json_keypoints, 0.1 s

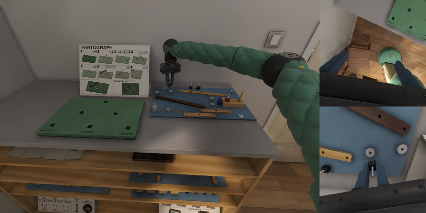R 973 -162 65, 0 0 -100, -13 99 0, 17. L 548 542 485, 0 0 -100, 0 -100 0, 110. Base. Head -6 34. Camera 150 -7 466, 82 -9 -57, -11 -99 0
{"right": {"points": [972.9, -162.0, 184.8, 975.8, -180.3, 64.9, 970.8, -143.8, 64.8]}, "left": {"points": [548.1, 542.5, 605.1, 547.9, 477.4, 485.1, 547.8, 607.4, 485.1]}, "base": [0.0, 0.0, 0.000], "head": [-0.112, 0.594]}

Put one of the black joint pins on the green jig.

{"right": {"points": [944.4, -122.1, 189.4, 944.6, -132.2, 69.4, 942.6, -112.3, 69.4]}, "left": {"points": [548.1, 543.0, 604.9, 547.9, 477.9, 485.0, 547.9, 607.9, 484.8]}, "base": [0.0, 0.1, 0.000]}
